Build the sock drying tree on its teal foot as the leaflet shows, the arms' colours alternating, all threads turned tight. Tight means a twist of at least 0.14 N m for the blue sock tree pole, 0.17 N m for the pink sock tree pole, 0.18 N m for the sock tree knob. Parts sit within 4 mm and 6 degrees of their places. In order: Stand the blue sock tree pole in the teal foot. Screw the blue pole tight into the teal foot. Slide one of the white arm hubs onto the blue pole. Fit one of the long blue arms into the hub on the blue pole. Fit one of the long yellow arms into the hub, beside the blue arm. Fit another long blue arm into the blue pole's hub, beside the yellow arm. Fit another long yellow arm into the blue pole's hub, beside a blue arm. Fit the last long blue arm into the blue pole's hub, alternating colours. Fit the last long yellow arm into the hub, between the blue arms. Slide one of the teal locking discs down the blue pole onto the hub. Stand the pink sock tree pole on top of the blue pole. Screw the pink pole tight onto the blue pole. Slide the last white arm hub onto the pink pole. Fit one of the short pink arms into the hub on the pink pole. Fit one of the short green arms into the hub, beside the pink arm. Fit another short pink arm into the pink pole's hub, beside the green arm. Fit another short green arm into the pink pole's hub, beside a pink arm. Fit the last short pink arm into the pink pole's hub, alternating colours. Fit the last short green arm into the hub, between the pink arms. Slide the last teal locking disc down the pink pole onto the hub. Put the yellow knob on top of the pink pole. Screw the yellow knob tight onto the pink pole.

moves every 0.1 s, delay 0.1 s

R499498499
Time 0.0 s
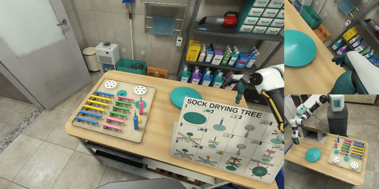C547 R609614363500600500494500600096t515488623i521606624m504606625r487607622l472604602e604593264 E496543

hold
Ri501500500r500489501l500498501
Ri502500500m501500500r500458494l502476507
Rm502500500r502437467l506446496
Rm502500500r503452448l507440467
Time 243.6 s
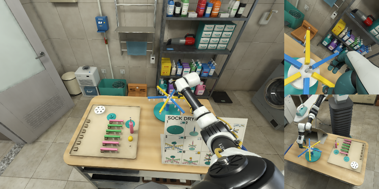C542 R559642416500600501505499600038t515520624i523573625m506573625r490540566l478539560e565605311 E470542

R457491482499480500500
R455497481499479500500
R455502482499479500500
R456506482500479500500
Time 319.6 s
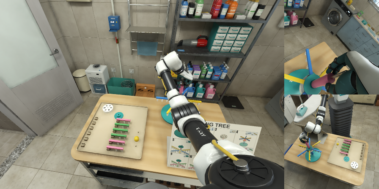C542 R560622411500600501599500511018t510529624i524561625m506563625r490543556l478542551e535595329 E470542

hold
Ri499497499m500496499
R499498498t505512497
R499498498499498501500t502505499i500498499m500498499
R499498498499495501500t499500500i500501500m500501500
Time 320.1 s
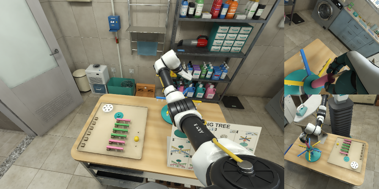C542 R559622411501600501600499501019t514529624i523562625m506563625r490543556l478542551e532592331 E470542

R499498498499482501500t500497500i500503500m500503500
R499498498500467500500t500497500i500503500m500503500
R500499497500454500500
R500499497500447500500
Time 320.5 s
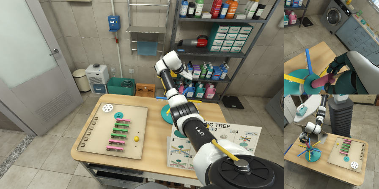C542 R559622411500600500597500523024t513526624i524565625m506566625r490543556l478542551e537597327 E470542

R500498498500444500500t501500500i500501500m500501500r500500503l500499503
R499498498500443501500
R499498499500443501500r500499502l501499502
R498498498500443501500r500499501
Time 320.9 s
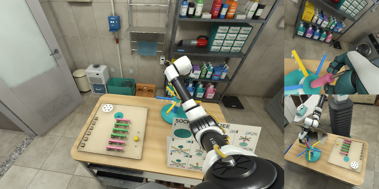C542 R559622411501600500558500581026t514526624i524566625m506567625r490542558l478541553e558604316 E470542

R498498498500445501500i500501500r500500502l500500502
R499498498500448501500r500500502l500499502
R499497499500452502500
R500498500500454501500t501500500m500501500r500500502l500500502
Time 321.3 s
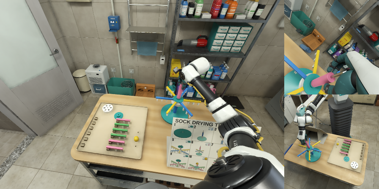C542 R558622410501600500481500598027t514526624i524567625m506567625r490542561l478540555e581591310 E470542

R500497501500455501500l500500502
R500498500499457501500r500500502
R499498499500459501500r500500502l500500502
R499498499500460501500
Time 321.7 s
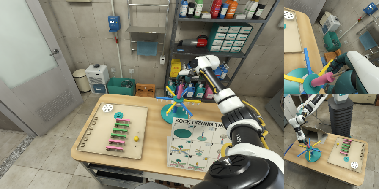C542 R559622411501600500434501576027t515526624i524567625m506568625r490542562l478540557e577588315 E470542

R498498498500470501500r500500502
R497498498500483500500l501499501
R499498497r500499501
hold
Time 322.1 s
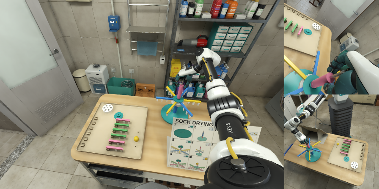C542 R559622411500600500410500543027t515526624i524567625m506568625r490542565l478539559e566583325 E470542

Rr500499501
hold
Rt500501500m500499500
R498498498t500505500i500497500m500496500
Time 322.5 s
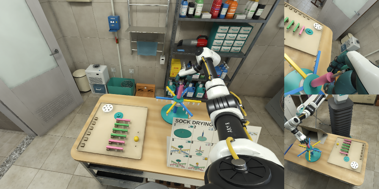C542 R559622411500600500410500543027t515526624i524567625m506568625r490540566l479539559e566583326 E470542

Rm500496500
R499498498500501500500t500504500i500497500m500495500
Rt500499500i500497501m500495500
R499498498500504500500i500499500m500495500
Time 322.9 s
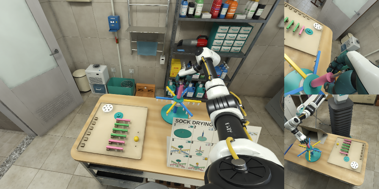C542 R559622411500600500410500544021t515528625i524565625m506563625r490540566l479539559e566583326 E470542

R499498498500507500500t501514496i499496498m500496498r500500499l500500499
R500499497500512500500t503527491i498491496m500493495r500500497l500500497
R500498497500517500500t503525492i499492497m500493496l501500497
R499498497501520500500i499491497m499492496r500500497
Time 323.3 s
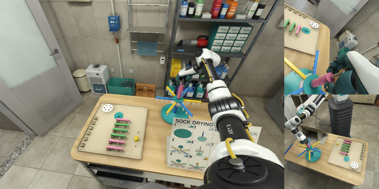C542 R559622411500600499416501553017t514531624i523563624m507562624r491540564l479539557e571586321 E470542

R499498498501521500500m499490496r500500497l501501498
R499498499500522500500t506523492i498490497m499489496l500500498
R499498499500523500500t508526490i498489497m500487495r499500497l500500498
R498498499501525500500t509529488i498487496m499486494l500500498
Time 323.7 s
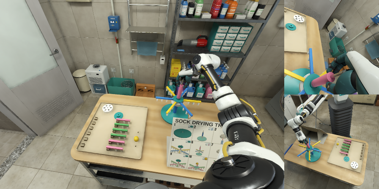C542 R559622411500600500431501572016t511532624i524563624m506562625r491540561l479540555e577588316 E470542

R499498499501526500500r500501497l500501498
R499498499500526500500t510528489i497488496l500501498
R499498499500526500500t511527489i497489496m500488494r500501498
R498498499500520500500t511525490m501489495r500501498l500501499
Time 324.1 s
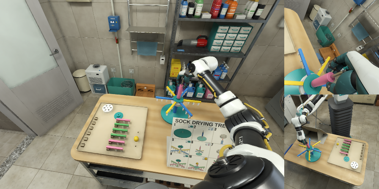C542 R559622411500600500458500591015t510532623i525562625m505561625r490541558l479540552e581589311 E470542

R498498499500511500500t512524491i497490496m501490495l500501499
Rt512523492i497490497r499501499
Rr499502499
Rt512522492m500490496
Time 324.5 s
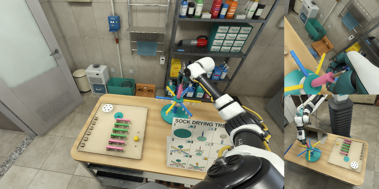C542 R559622411500600500475500597015t511532624i524563625m506562625r490542556l478541551e581591310 E470542

Rt509516495i498493498m500493497r500501500
R498498499500497500500t502505499i499498499m500498499r500499500
R498498499500491500500t500499500i500501500m500501500
R499498499500477500500t500497500i500503500m500504500
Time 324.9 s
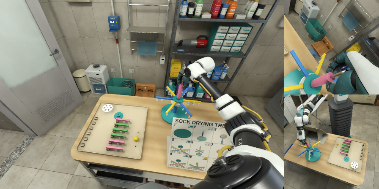C542 R558622410500600500473500596017t511531624i524564625m506562625r490543556l478542551e581591310 E470542

R499498499500465500500t500496500i500504500m500505500
R500498499500458500500m500503500
R499499499500458500500t501498500i501500500m500501500r500500501
R499499499500459500500t502499500i500499500r500498503l500499501
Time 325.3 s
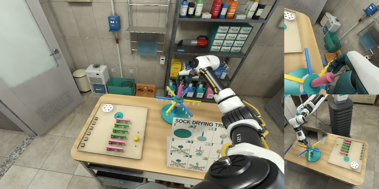C542 R559622411500600500434500575026t510527624i524567625m506567625r490542556l478542551e579588314 E470542

R498498499500466500500t503499500i499500500m500501500r500498506l501498505
R498497498500480500500t503499500r500499504l500499504
Rl500499503
Rr500500502l500500502
